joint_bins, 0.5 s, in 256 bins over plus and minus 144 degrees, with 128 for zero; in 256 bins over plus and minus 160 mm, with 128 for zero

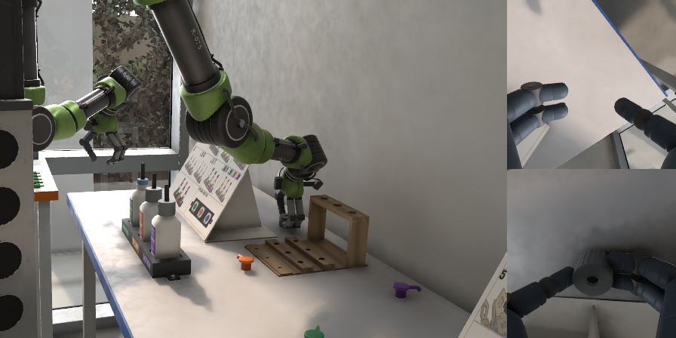R joints -7 26 53 51 -58 102, 651 -57 12, 8 17 -98, -41 -89 -19, 29, tips 0 -23 128, 12 23 131, -12 24 131. L joints 18 -7 118 -42 -107 -102, 367 386 126, 0 0 -100, -34 94 0, 45, tips 0 32 130, 12 -31 131, -12 -31 131. Torso joints 701. Base. Camera -479 -1051 464, 69 69 -20, 71 -70 5

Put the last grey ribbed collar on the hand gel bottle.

128 128 129 128 128 129 28 128 127 129 128 129 128 128 129 128 128 128 128 128 128 128 91 128 128 128 128 128 128 128 128 128 128 128 128 128
